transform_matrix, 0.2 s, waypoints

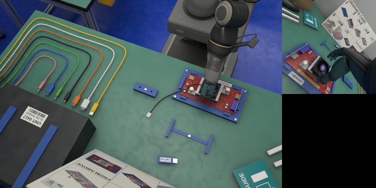R 448 146 63, 1 -1 -100, 100 -2 1, 64, tips 13 0 105, 20 77 105, 5 77 105. Base. Camera 845 165 801, -36 -24 -90, -41 91 -8
matrix: 0.016 1.000 0.006 0.448 1.000 -0.016 -0.006 0.146 -0.006 0.006 -1.000 0.063; gripper: 0.064; thumb: 0.013 0.000 0.105; index: 0.020 0.077 0.105; middle: 0.005 0.077 0.105
base: 0.000 0.000 0.000

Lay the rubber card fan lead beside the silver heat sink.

matrix: 0.016 1.000 0.005 0.447 1.000 -0.016 -0.007 0.147 -0.007 0.006 -1.000 0.074; thumb: 0.013 0.001 0.105; index: 0.020 0.078 0.105
